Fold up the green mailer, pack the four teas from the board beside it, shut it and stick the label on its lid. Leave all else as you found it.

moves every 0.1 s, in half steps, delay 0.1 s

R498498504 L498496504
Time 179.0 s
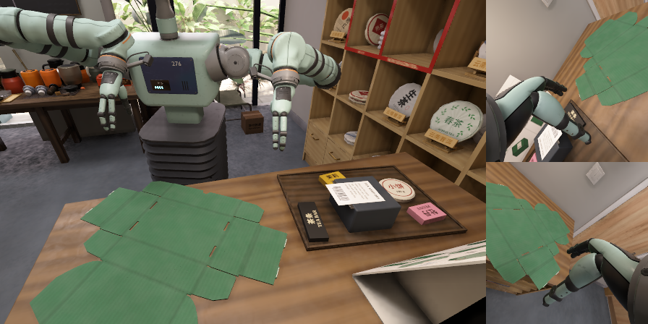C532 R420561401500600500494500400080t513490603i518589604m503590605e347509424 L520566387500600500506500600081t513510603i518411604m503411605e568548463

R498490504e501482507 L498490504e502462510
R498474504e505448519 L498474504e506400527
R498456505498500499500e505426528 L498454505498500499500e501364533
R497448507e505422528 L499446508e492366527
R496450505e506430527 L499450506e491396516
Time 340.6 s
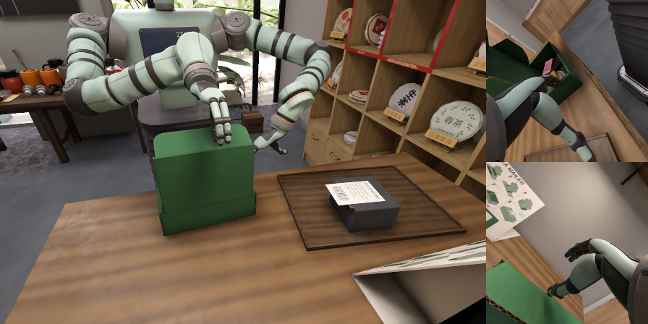C532 R489553358513591461530459414062t512502605i518577605m504577606e406546397 L516597404510599504590489542081t513531589i518390590m504390591e562538475

R483522549515500505500
R483528554518500508500t501499500
R483534554518500508500e503534519
R484540552518500508500t502498499e500536520
R485544548520500509500e496528514
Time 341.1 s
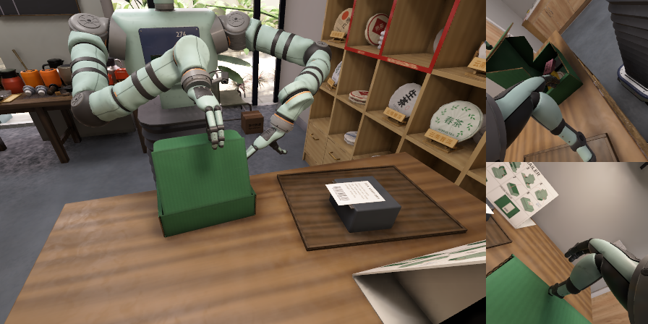C532 R484561372509597476532474409061t511503605i518577605m504577606e405555401 L515597404510599504590489542081t513531589i518390590m503389591e562538475

R487550545521502507500t502498499e492518508
R486550542519502506500t502498500e491522511
R488534536511500505500e494522513
R492516529e494510504
R492506523t501500501e494504499
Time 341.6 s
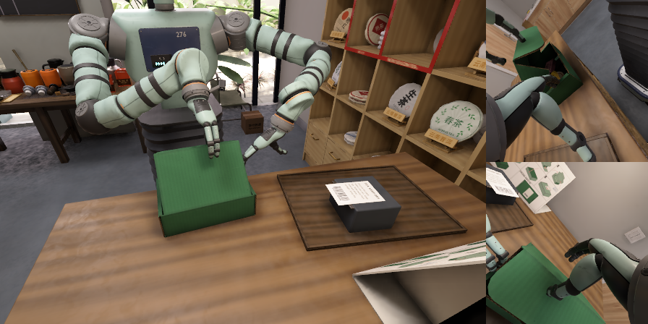C532 R480572384504599490533489406063t514500604i518577605m504577606e403561405 L515597404510599504590489542081t513531589i518390590m504389590e562538475

R495510517
R499532506
R502550496t499501500
R503544493495500498500t499502500
R503530493489500495500
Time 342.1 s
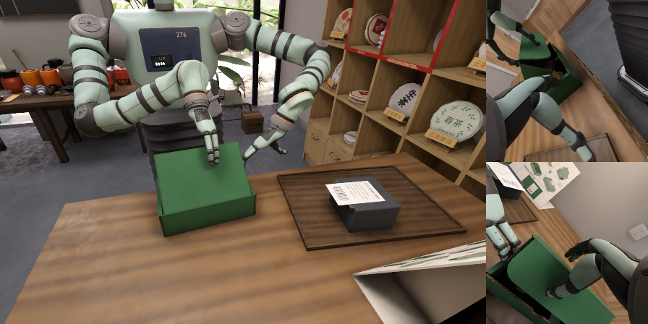C532 R479580386504599489533489406065t514499604i518577605m504577606e401564405 L515597404510599504590489542081t513531589i518390590m503389590e562538475

R502524496486500496500t499504500 Lm499521509
R500522500486500496500
R498524504489500495500t499506500
R499524506491500496500
R499522508493500497500t500505501
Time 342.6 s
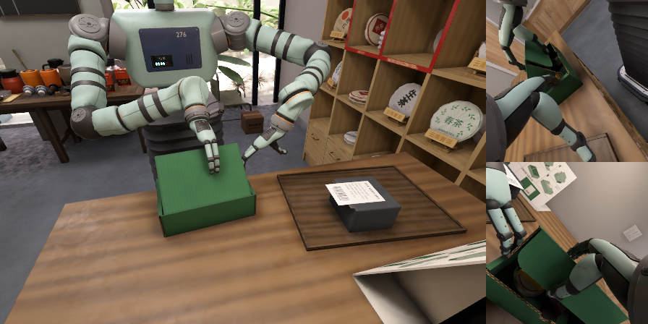C532 R479586386507598479532478408064t513500604i518577605m504577606e397566406 L515597404510599504590489542081t513531589i518390590m503389590e562538475

R499520508493500497500t500505501
R498520510488500497500m499499500
R497518512486500496500t500505501m499498500
R499512508493500497500i500498501
Rt500505500i500494501m500498500
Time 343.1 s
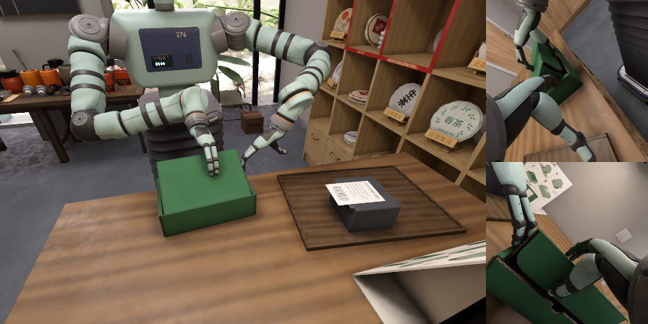C532 R479591389511594468531466411065t513501605i518579605m503580605e394570408 L515597404510599504590489542081t513531589i518390590m503389590e562538475

R500500500t500507500i500492501m500496500
R500500500
R500502500504500502500 L508516506
R501506503513500506500e505496498 L513496506
R502508505523502508500 L519470506507502488500
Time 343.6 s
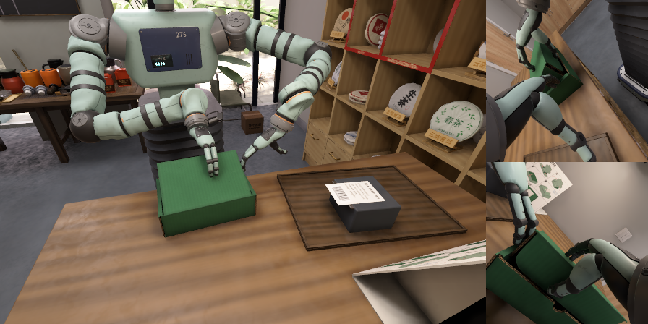C532 R478592389511595469531468411063t513503605i518578605m503579605e394570408 L516597404511599505590488542081t513531589i518390590m503395594e562538475

R501508507525502509500 L528438510m501494498
R498510510525500509500i500496500 L535432515m501483493
R495512511525498509500t501508500i500494500m501497500 L523454512m501483492
R495512511523500508500 Lm500490494
R495512507523500508500t500505500m500496500e506498501
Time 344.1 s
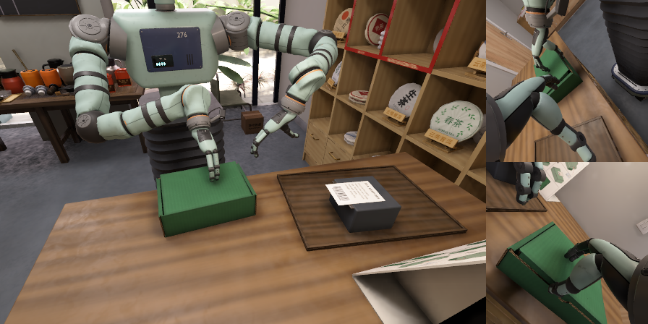C532 R478595392503600491532490406057t513506605i517574605m503578605e396571410 L523585407515599506590483541081t513531589i518390590m503392592e565529478

R496512505521500507500t500499500i501500500m500498500e505494498 Lm500498499
R496508505512500503500t500501500i500497500m500496500
Rt500496500i500502500m500499500
R497510503504500502500t500493500i500504500m500499501
hold
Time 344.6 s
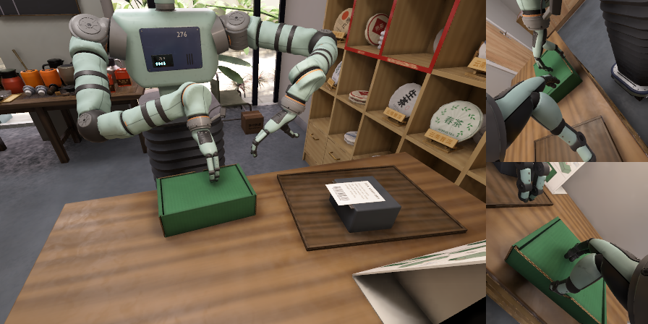C532 R478596393500600501532501405055t513508605i517574605m503578604e398570410 L523586407516599507590483541081t513531589i518390590m503389591e565529477

Ri501504500
Ri501504500m500497501
R498498499500500500500i501504500
Ri501505500
Ri500501500
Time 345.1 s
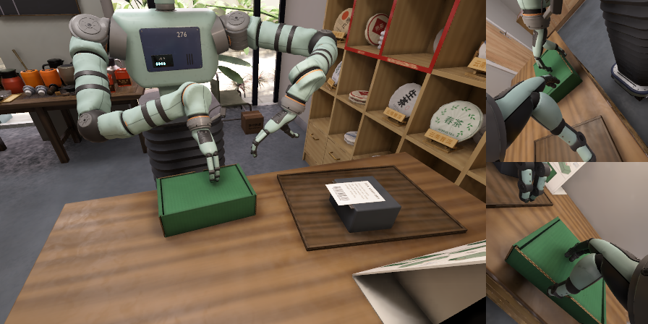C532 R478596393500600500532500405063t513502605i518578605m503577605e398570410 L523586406516599507590483541081t513531589i518390590m503389591e565529477

Ri500499500
Ri500498500
hold
R495504502502500501500
R492508503505500502500 L496496500
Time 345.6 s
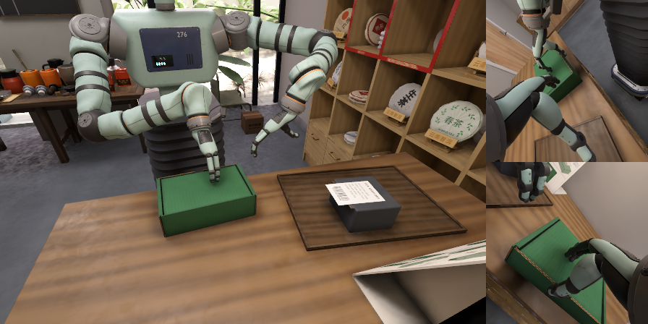C532 R478596393500600500532500405063t513502605i518578605m503577605e398570410 L523586407516599507590483541081t513531589i518390590m503389591e565529478

R491508505
R492508503504502500500 L496498500
Ri499498500
Rm499495502
Rm499494502
Rm498494502
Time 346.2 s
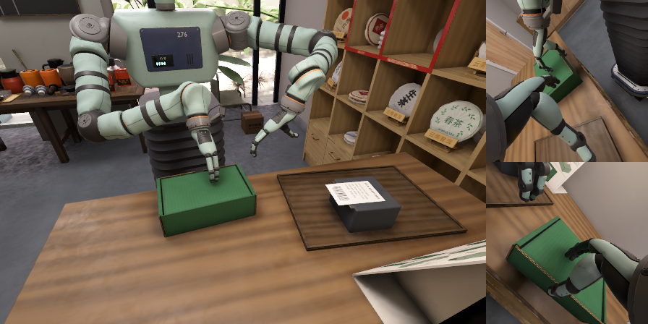C532 R478596393500600501532501405064t513502605i518577605m505580604e397571410 L523586407516599507590483541081t513531589i518390590m503389591e565529477

Rm498493502
R496510500 L496496500
hold
Rm498493501
Rm498492501
L498498499
R489500500505500502500t500495500i500505500m497497502 L498488490497496501500t500497503i500504503m500504503
R479468493505494504500t500490499i500511500m497504502 L496460465487486505500t500491508i500509508m500510508
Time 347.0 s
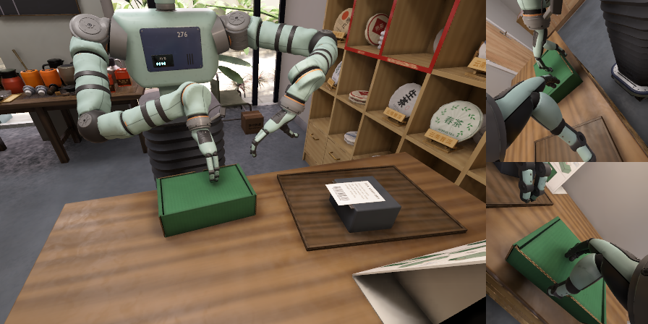C532 R478596393500600501532501405063t513502605i517576605m504578605e397571410 L523585406515599507589483541081t513531589i518390590m503389591e564529477

R467438486504488506500t500485497i500515497m498515500 L493434442477478507500t500489509i500511509m500512509
R455430478503480508500t500483494i500516494m501518496 L492426433474474508500t500490507i500512508m500512508
R445442471503474508500t500482491i500517490m502521490 L492430433474474510500i500514508m500512507
R440454467502470510500t498483490i500518489m502521486 L493430431472474509500t500496502i500513507m500512506
R436466466501470512500t499486489i500516488 L494430430472474509500t500496502i500511505m500511504
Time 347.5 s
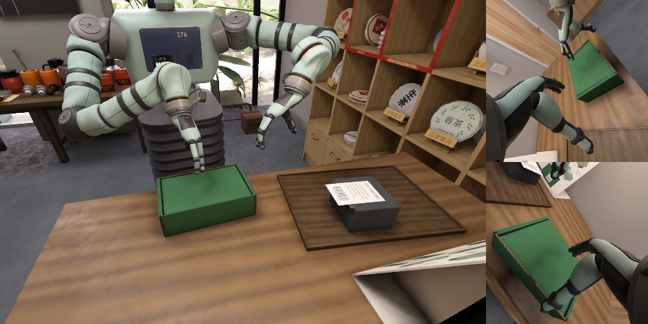C532 R466582387493600503549506413080t513480599i517596601m503597601e390566405 L521568389508599488579501562081t513519599i518406601m503405602e564526475

R433482464501470512500t500492492i501512490m501510492 L494430430474474510500t500495503i500512503m500511502
R432498461502468510500t501496495i501508492 L494434434472474509500t500493504i500510501m500511501
R432512461502470510500i500503496m500502498 L493448447472474509500t500493503i500511500m500512500
R439520469500476509500i500500499 L495462463472474509500t500490503i500511500m500512500
R465512485500488504500 L498480479472474509500t500488502i500511500m500512500
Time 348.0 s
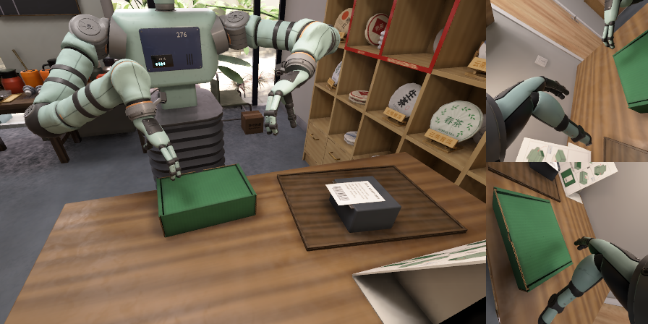C532 R449581377484599501569513429080t513469589i518611589m504610591e372562402 L520553371504595468562523575078t513512603i518422605m503421605e562524469

L499494493472474509500t500489501i500512500m500512500
L501498498472474509500t500487500i500509500m500507500
L502502501472474509500t500489500i500505500m500505500
L504508502474474510500t500489500i500503500m500503500
L508518506474474510500t500489500m500503500
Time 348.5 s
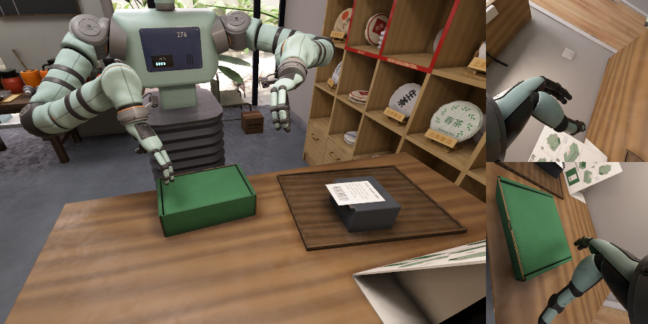C532 R445582375482598501573514433080t513469589i518610590m503611591e368563403 L521550367507582444536550578044t513493605i518437606m503436605e562533473

L521538516472474509500t500494500i500506499m500503499
L537556525473474508500t500501500i500501500m500501500
L547570532473474508500t500497500i500499500
L553578534472472509500t501489498i500504499m500503499
L555580535472472509500t500499500i500498500m500499500
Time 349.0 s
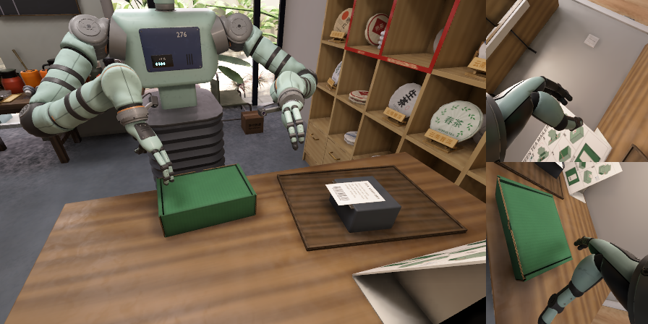C532 R445582375482598501573514433080t513469589i518610590m503611591e368563403 L530564372515567427512572568035t513486605i518439605m503438605e556561485

L555582535473472508500t500499500m500499500
L555584535474472508500
L555582535474472508500i500499500
L553582534474472508500
L544578530479476508500
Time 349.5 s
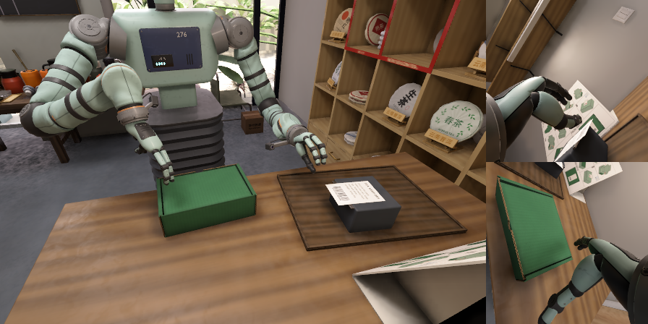C532 R445582375482598501573514433080t513469589i518610590m503611591e368563403 L546585381528549417489587548033t513483604i518438605m503438605e526591500

L521550518489486504500
L502518505
L499502502500496500500
hold
hold
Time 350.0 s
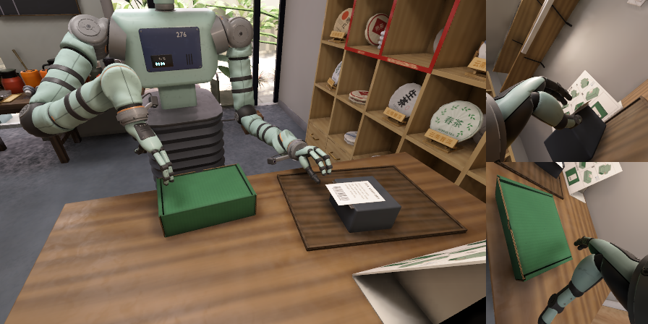C532 R445582375482598501573514433080t513469589i518610590m503611591e368563403 L551594384534544417483590541033t513483604i518438605m503438605e502597495

hold
hold
R498496504
hold
hold
L507498484
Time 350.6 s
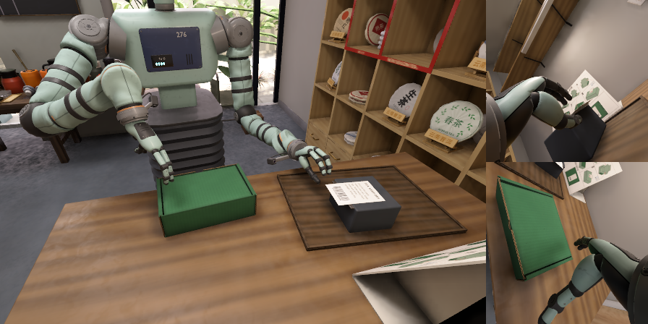C532 R445582376482598501573514433080t513469589i518610590m503611591e368563403 L551594384535544417483590541033t513483604i518438605m503438605e501597495

L514502467
L517502462
L514500463
L509498480
L503496497
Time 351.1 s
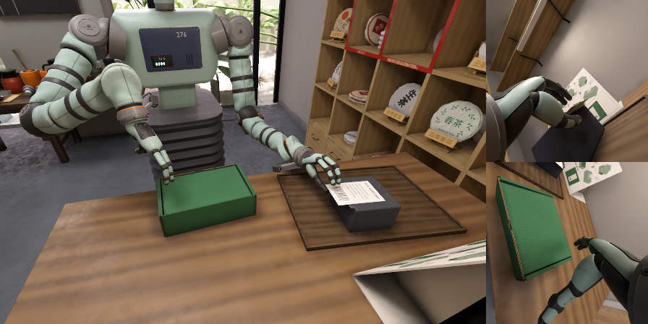C532 R445582375482598501573514433080t513469589i518610590m503611591e368562403 L554595375534544417483590541033t513483604i518438605m503438605e503595486

hold
hold
hold
hold
hold
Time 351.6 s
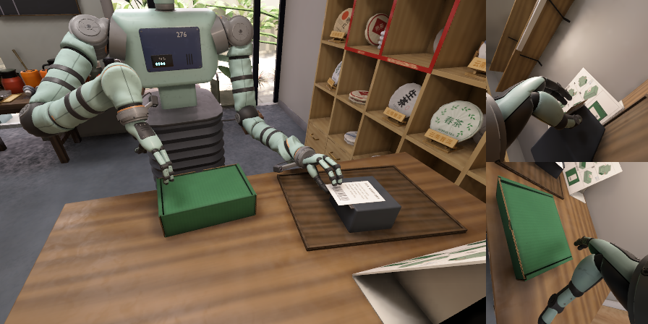C532 R445582376482598501573514433080t513469589i518610590m503611591e368562403 L555595374535544417483590541033t513483604i518438605m503438605e503595485

L501498503
hold
L501496503
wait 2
Lt500495500i500504500m500505500
hold
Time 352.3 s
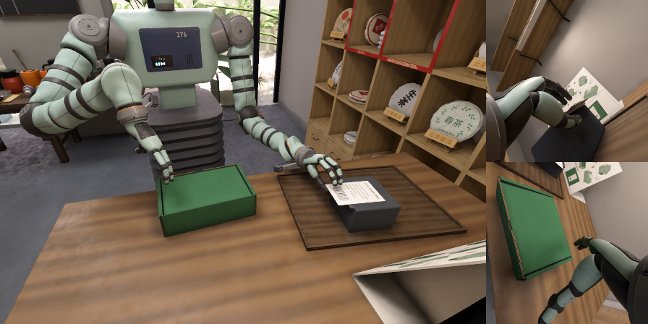C532 R445582376482598501573514433080t513469589i518610590m503611591e368562403 L555595374535544417483590541033t513483604i518438605m503438605e503595485

Lt500495500i500504500
Lt500496500i500504500m500505500
Lt500496500i500504500m500505500
Lt500496500i500504500
Lt500496500i500504500m500505500
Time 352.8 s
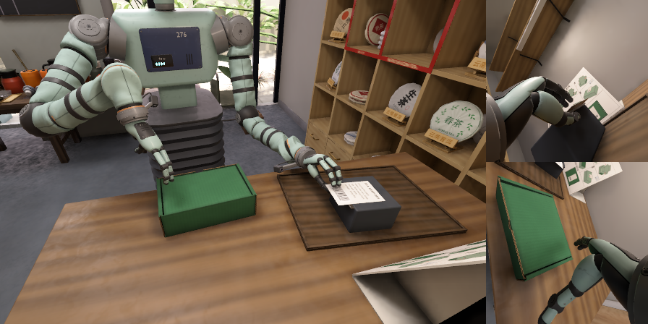C532 R445582376482598501573514433080t513469589i518610590m503611591e368562403 L555595374535544417483590541020t513477604i518444605m503445605e503595485

Lt500496500i500504500m500505500
Lt499496500i500504500m500505500
Lt499496500i500505500m500505500
Lt500496500i500505500m500505500
Lt500495500i500505500m500505500
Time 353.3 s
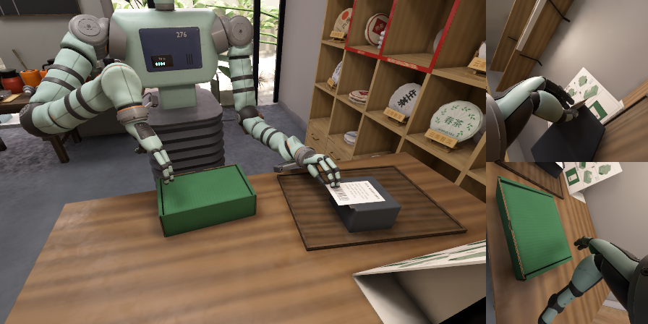C532 R445582376482598501573514433080t513469589i518610590m503611591e368562403 L555595374535544417483590541009t513472605i518449605m503451605e503595485

Lt500495500i500505500m500505500
Lt500495500i500505500m500500499
Lt500496499i500503499m500502499
Lt502486494i499508496m501506497
Lt503478489i498514492m501510495
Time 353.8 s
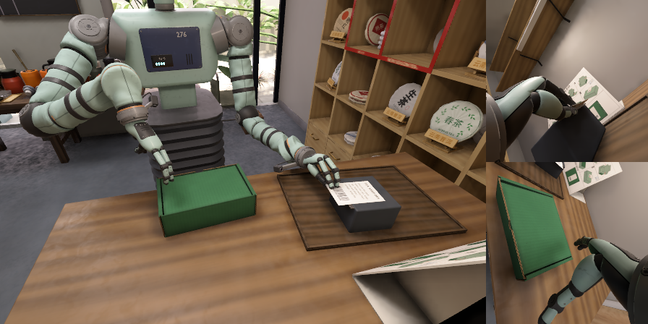C532 R445582376482598501573514433080t513469589i518610590m503611591e368562403 L555595375535544417483590541000t513467605i518455606m503454606e503595485

Lt503476487i498516491m501511494
Lt503478488
L491492500i494513493m500511494
L474478500i496514493
L461460498t504479489
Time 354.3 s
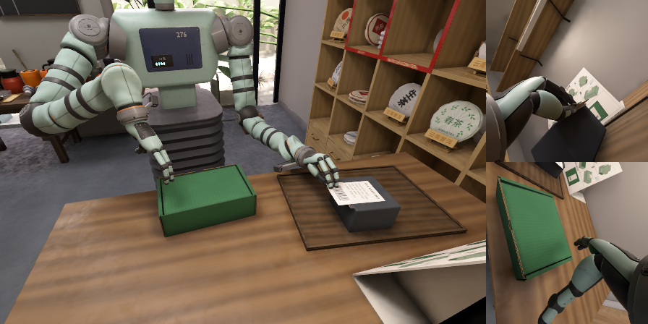C532 R445582376482598501573514433080t513469589i518610590m503611591e368563403 L555594374535544417483590540000t513464603i520457604m505455605e503595485

L457444499
L456430496
L456420496
L465434496
L483468499t507479489m499511494
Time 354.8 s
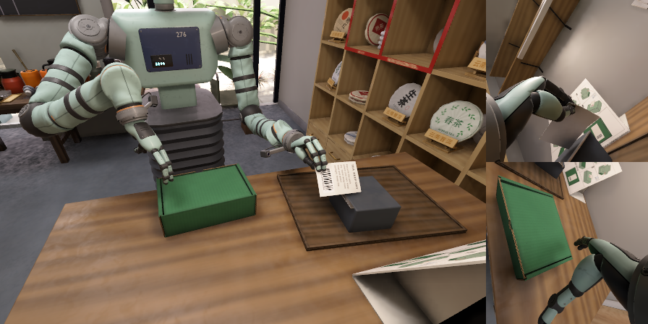C532 R445582376482598501573514433080t513469589i518610590m503611591e368562403 L545581373535544417483590541000t511464603i517457604m505455605e508595489

Le509498500
hold
hold
hold
L494450508
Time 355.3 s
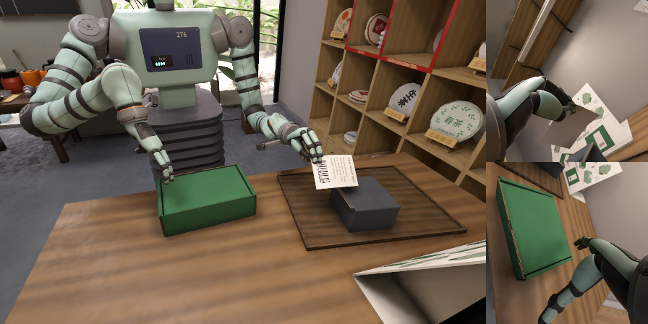C532 R445582376482598501573514433080t513469589i518610590m503611591e368562403 L541575373535544417483590541000t512464603i517457604m506456605e511594489

L485404513
L478394516500504500500
L471396516500508500500
L462400516500518500500e567464486
L451408518500526500500e575456489
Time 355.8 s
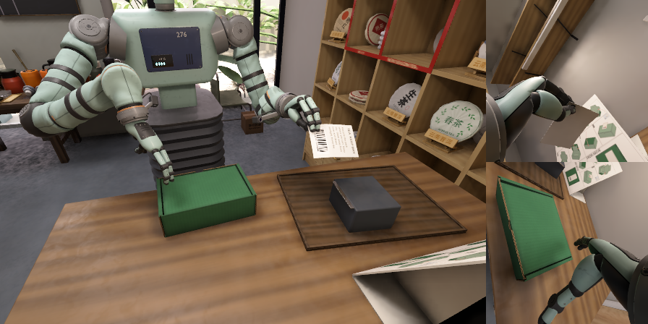C532 R445582376482598501573514433080t513469589i518610590m503611591e368562403 L538556375533544417484590541000t512464603i517457604m506456605e523589487

L442412518500532500500t507479489m498512493e575450489
L439414519498538499500
L437414518498540499500
L438418517500538500500
L443432516499538502500
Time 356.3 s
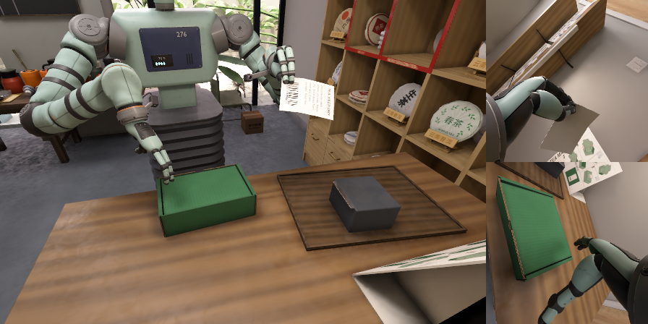C532 R445582376482598501573514433080t513469589i518610590m503611591e368562403 L520529380505544410498590544000t513464603i517457604m505457605e543575483

L449448517499540502500
L453468517500540500500
L458484516500540500500
L461496514499538502500
L462508512499536502500
